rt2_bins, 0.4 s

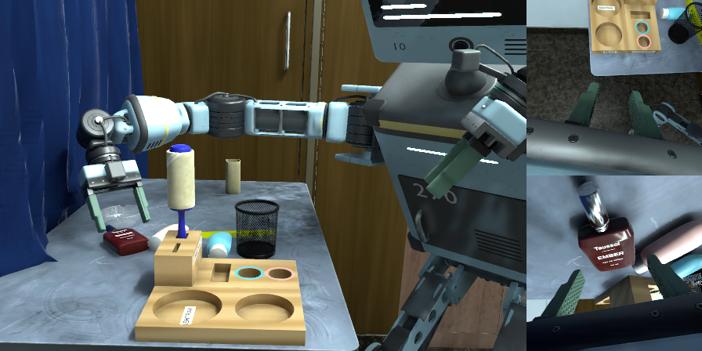R 603 -465 54, 3 58 -81, -100 6 1, 84. L 455 106 226, 30 -51 -80, -86 -51 0, 42. Base. Camera 1033 373 373, -68 -69 -24, -72 69 3

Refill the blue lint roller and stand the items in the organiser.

0 128 131 102 129 127 128 61 128 128 128 128 128 128 158 128 128 128
